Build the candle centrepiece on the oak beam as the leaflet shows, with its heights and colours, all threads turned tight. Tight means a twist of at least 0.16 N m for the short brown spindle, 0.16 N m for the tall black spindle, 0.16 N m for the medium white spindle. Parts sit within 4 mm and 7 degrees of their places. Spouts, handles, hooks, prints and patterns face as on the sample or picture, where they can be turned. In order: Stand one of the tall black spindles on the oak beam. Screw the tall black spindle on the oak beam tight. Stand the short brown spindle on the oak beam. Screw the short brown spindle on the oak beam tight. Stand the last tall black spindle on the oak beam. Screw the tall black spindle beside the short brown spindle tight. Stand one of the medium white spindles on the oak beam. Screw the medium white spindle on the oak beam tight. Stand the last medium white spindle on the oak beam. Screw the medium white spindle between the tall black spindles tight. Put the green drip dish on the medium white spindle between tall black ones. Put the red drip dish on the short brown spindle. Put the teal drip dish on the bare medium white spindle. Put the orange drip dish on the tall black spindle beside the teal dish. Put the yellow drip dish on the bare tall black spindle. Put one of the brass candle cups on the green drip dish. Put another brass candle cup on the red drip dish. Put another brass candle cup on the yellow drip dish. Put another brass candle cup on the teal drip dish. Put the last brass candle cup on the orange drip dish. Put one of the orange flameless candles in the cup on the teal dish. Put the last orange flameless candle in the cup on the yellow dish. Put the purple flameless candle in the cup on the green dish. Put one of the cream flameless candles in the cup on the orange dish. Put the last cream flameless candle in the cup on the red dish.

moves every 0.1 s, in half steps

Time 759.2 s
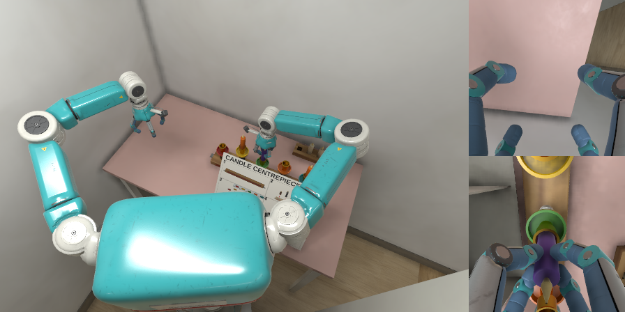C557 R534741415499600500594500533016t500486623i513500623m500515623r484500623e590662375 L420708423500600500545500411077t500545623i545500623m500455623r455500623e368651373

hold
R501504497
hold
hold
R500498500500500500500
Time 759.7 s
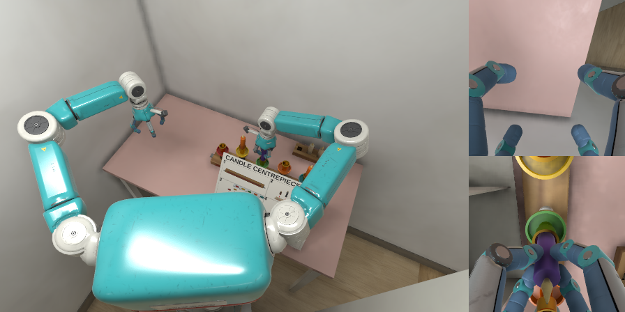C557 R534741415499600500594500533016t500486622i513500623m500515623r484500623e590663375 L420708423500600500545500411077t500545623i545500623m500455623r455500623e368651373

hold
hold
R501498497
R499498498
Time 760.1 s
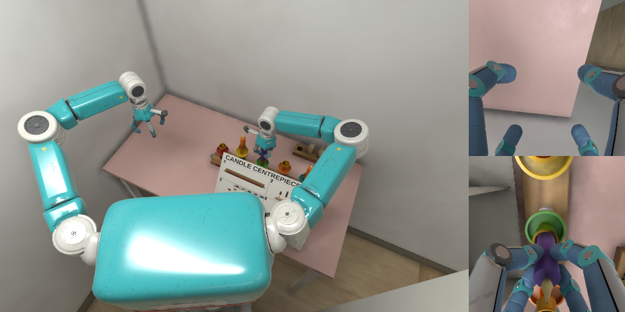C557 R534741415499600500594501533016t500486622i513500623m500515623r484500623e590663375 L420708423500600500545500411077t500545623i545500623m500455623r455500623e368651373

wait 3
Ri476499485m500477486r523499486
R501500497t500508496i488500494m500488494r512500494
R503502497t500499500i500500501m500500501r500500501
R503502497499500498500t500498500i502500500m500501500r499500500
Rt500497500i502500500m500503500r498500500
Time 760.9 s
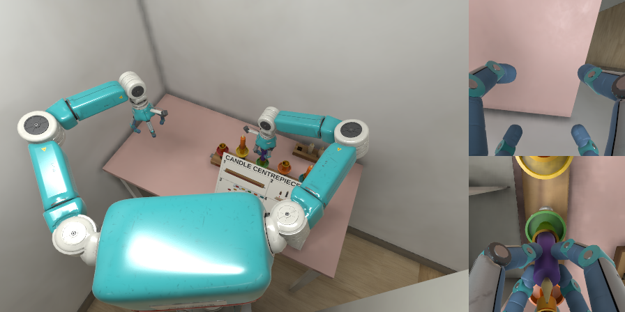C557 R534741415500600500594500533019t500484623i515500624m500517624r483500624e590663375 L420708423500600500545500411077t500545623i545500623m500455623r455500623e368651373

Rt500497500i503500499m500503499r497500499
Rt500491500i510500499m500509499r491500499
Rt500486500i516500499m500514500r485500500
Ri514500500r488500500
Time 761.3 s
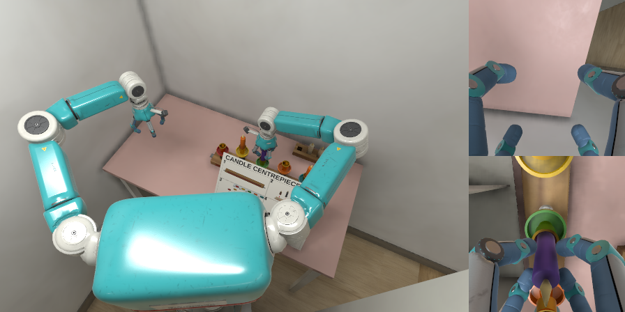C557 R534742415500600500594500533035t500476623i523500623m500524623r475500623e590663375 L420708423500600500545500411077t500545623i545500623m500455623r455500623e368651373

hold
Rm500503500
Ri501500500
hold
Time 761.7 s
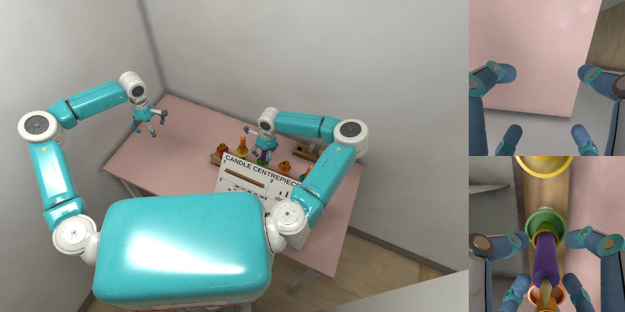C557 R534742415500600500594500533050t500469623i532500623m500531623r468500623e590663375 L420708423500600500545500411077t500545623i545500623m500455623r455500623e368651373

R499482498
R501458497
R504430498
R508412499
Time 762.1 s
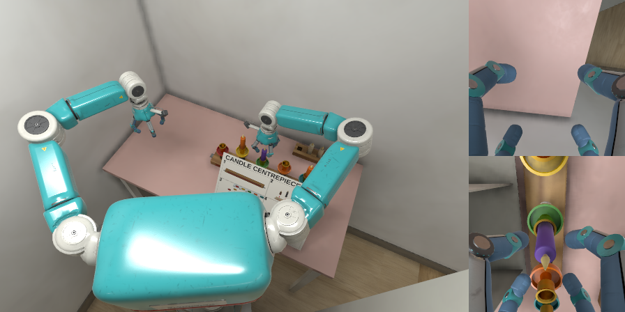C557 R535732415500600500594500533050t500469623i532500623m500531623r468500623e591659373 L420708424500600500545500411077t500545623i545500623m500455623r455500623e368651373

R531428506
R566462517
R587498526
R592520528e528508473
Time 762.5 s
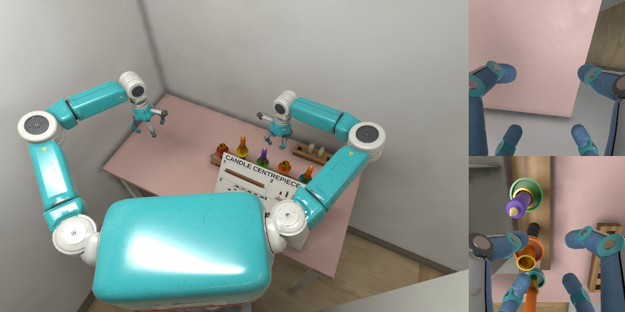C557 R547725419500600500594500533050t500469623i532500623m500531623r468500623e596657367 L420708423500600500545500411077t500545623i545500623m500455623r455500623e368651373

R590534527e522512480
R585538526
R585544526
R585544526
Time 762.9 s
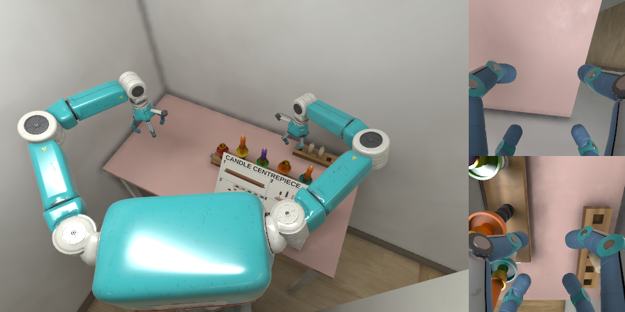C557 R568735426500600499594500533050t500469623i532500623m500531623r468500623e600661364 L420708423500600500545500411077t500545623i545500623m500455623r455500623e368651373

R585544526
R585544525503498501500
R585542525
R587542526
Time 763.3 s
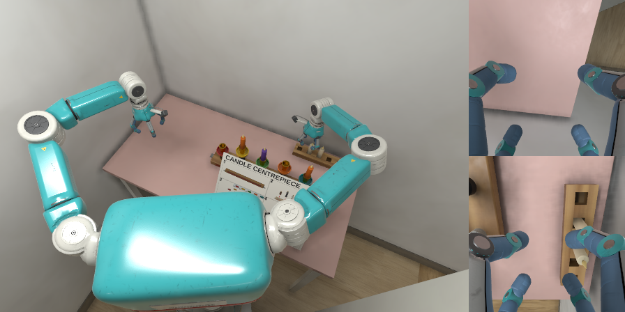C557 R585744431500600500594500534050t500469623i532500623m500531623r468500623e602667364 L420708423500600500545500411077t500545623i545500623m500455623r455500623e368651373

R584544527e489532515
R583544525e485538522
R575538522e482538523
R562530517
